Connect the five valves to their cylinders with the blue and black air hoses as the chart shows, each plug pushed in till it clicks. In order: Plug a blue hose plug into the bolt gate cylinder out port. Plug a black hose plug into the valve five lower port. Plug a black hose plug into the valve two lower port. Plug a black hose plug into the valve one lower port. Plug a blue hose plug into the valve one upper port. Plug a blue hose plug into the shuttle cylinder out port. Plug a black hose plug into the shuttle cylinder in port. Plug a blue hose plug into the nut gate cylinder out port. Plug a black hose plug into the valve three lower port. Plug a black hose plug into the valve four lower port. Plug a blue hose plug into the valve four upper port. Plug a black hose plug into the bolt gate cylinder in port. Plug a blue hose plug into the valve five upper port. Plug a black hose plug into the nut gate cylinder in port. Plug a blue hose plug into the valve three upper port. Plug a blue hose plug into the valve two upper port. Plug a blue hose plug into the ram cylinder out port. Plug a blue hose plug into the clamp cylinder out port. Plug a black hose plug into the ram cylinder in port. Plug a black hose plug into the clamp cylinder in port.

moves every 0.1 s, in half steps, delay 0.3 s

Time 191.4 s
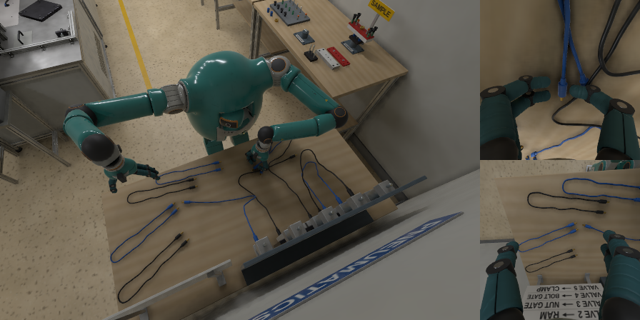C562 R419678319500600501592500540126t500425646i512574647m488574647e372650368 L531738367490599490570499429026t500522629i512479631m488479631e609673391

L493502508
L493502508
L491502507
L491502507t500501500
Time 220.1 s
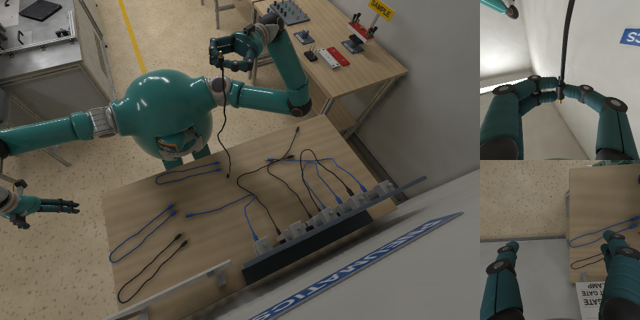C562 R357678289500600501592500540126t500425646i512574647m488574647e310650337 L501582356444488418582499443006t500513629i512490630m488489630e567655391

L647500558502482500500e509504541
L645502556502482500500e507498543
L647500556500480502500e510498565
L647502556498478502500e508498569
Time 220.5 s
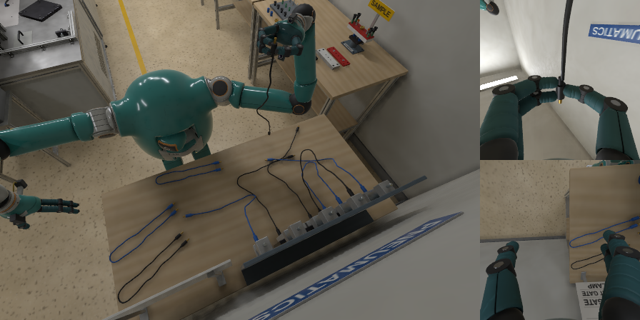C562 R357678288500600501592500540126t500425646i512574647m488574647e310651337 L533582369454485413588499453006t500513629i512490630m488489630e570661400

L647504554494474504500e504502560
L645500556488472503500e502498560
L639506551486472505500
L631504549482472505500
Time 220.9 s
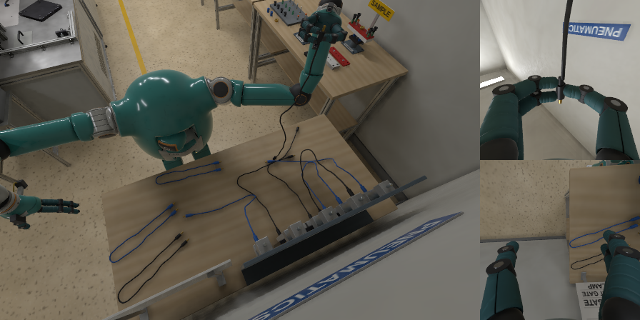C562 R357678289500600501592500540126t500425646i512574647m488574647e310650337 L568582383469483407595499468006t500513629i512490630m488489630e572661415

L616504540482474505500
L596504532482476503500
L575504525484480501500
L553504515490486501500
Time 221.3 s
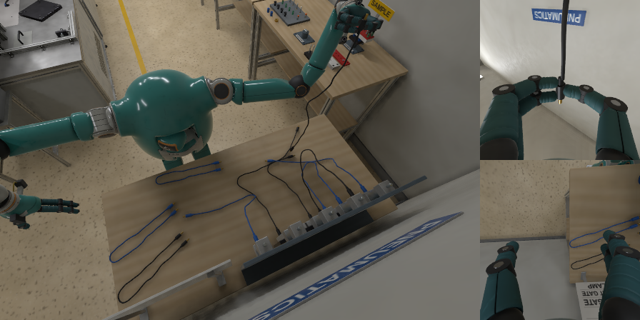C562 R357678289500600501592500540126t500425646i512574647m488574647e310650337 L596582395488470405599499488006t500513629i512490630m488489630e572661423

L528504504
L510502501498498502500
hold
hold
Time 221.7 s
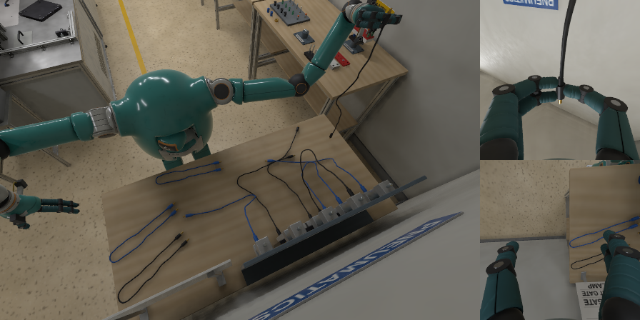C562 R357678289500600501592500540126t500425646i512574647m488574647e310650337 L611582400500461408600499500006t500513629i512490630m488489630e572661424

hold
hold
hold
hold
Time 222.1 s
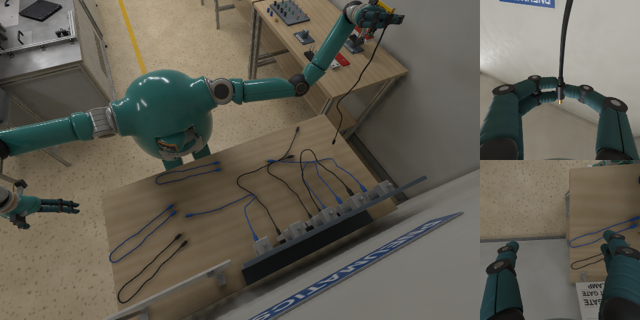C562 R357678288500600501592500540126t500425646i512574647m488574647e310650337 L611582400500461408600500500006t500513629i512490630m488489630e572661423

hold
hold
hold
hold
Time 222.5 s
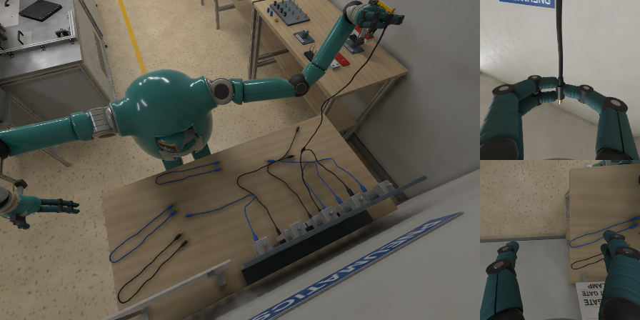C562 R357678288500600501592500540126t500425646i512574647m488574647e310650337 L611582400500461408600500500006t500513629i512490630m488489630e572661423

hold
L498518496
L499534492
L500534494
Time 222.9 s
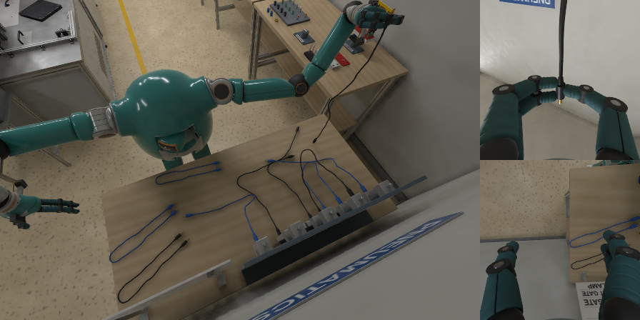C562 R357678288500600501592500540126t500425646i512574647m488574647e310650337 L611582400500461408600500500006t500513629i512490630m488489630e572661423

L500524498
L500520500
L500518500
L500516500
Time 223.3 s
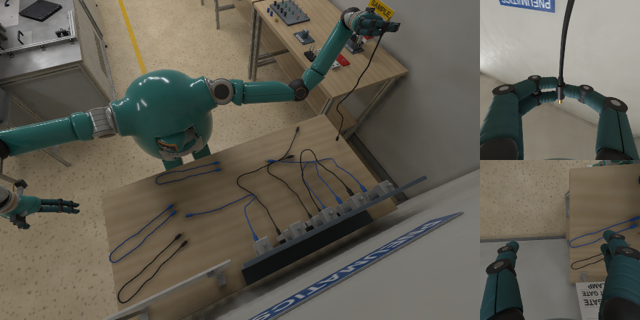C562 R357678288500600501592500540126t500425646i512574647m488574647e310650337 L611588399500460408600500500006t500513629i512490630m488489630e572666421

L500516500
L500516500
L498516498
L493520491502494500500
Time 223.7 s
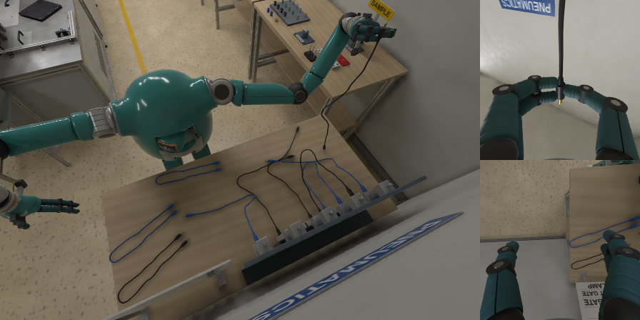C562 R357678288500600501592500540126t500425646i512574647m488574647e310650337 L611592399500461408600500500006t500513629i512490630m488489630e572670419

L487522485504486500500
L485522483508472501500
L483520483514458501500
L479522481516446503500
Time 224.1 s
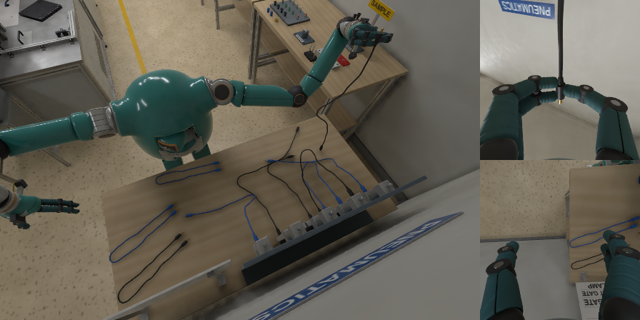C562 R357678289500600501592500540126t500425646i512574647m488574647e310650337 L610596398504461408600500504006t500513629i512490630m488489630e572675417

L475526476516440505500
L474528472519440509500e492540505
L474530470521440513500e495520516
L472534468525444520500e502496530
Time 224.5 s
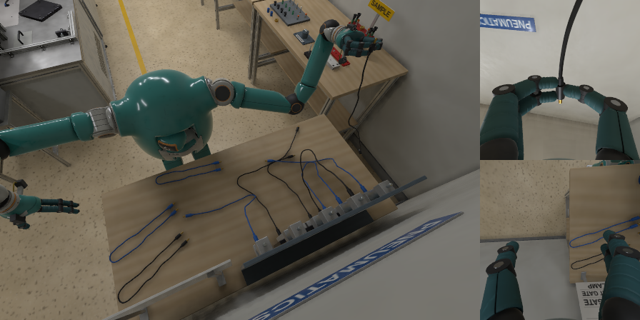C562 R357678289500600501592500540126t500425646i512574647m488574647e310650337 L608600395530469410595500531006t500513629i512490630m488489630e571683416

L470538466528450526500e507468545
L468540462532460534500e512438569
L469544460531472540500e506410585
L469552456535490548500e502402566
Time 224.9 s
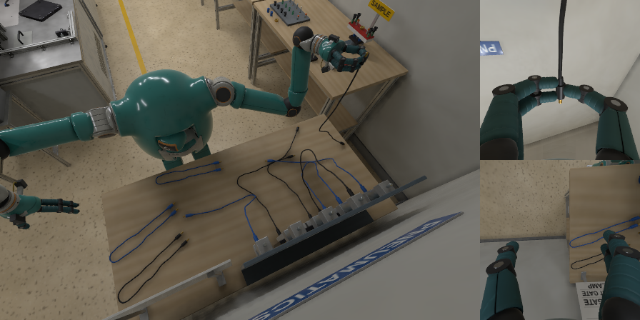C562 R357678288500600501592500540126t500425646i512574647m488574647e310650337 L603608389569488429572501569006t500513629i512490630m488489630e570688419

L469554456537506551500e498410538
L469556458537522549500e495432522
L469558456535534544500i500512492m500510495e495454514
L469560454535542540500e498470504
